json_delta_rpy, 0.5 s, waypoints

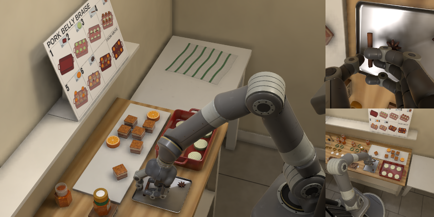R 527 225 18, 26 11 -96, -88 -39 -28, 20, tips 0 -47 176, 30 -18 147, 0 -3 167, -30 -18 147. Base. Camera -219 1076 1376, 48 -59 -65, -78 -62 -1

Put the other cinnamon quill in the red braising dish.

{"arm": {"position": {"x": -0.1, "y": 0.1, "z": 0.0}, "grip": 0.05, "thumb": {"thumb_x": 0.0, "thumb_y": 14.4, "thumb_z": 0.1}, "index": {"index_x": 0.0, "index_y": -0.6, "index_z": -0.5}, "middle": {"middle_x": 0.0, "middle_y": -0.1, "middle_z": -0.1}, "ring": {"ring_x": 0.0, "ring_y": -0.6, "ring_z": -0.5}}, "base": {"forward": 0.1, "left": 0.0, "turn_left": 0.0}}
